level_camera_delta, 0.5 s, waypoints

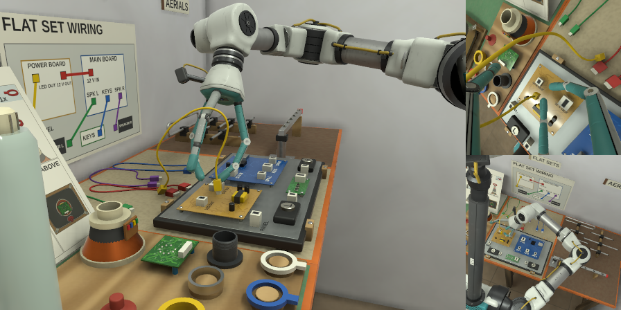R -41 227 628, -15 88 -44, 22 47 86, 78, tips 0 -97 199, 17 9 200, -17 10 199. Base. Camera 1042, 0 29 96, 100 -1 0

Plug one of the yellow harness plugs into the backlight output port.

R503457512544505483499t500500500i500500500m500500501 B500500500
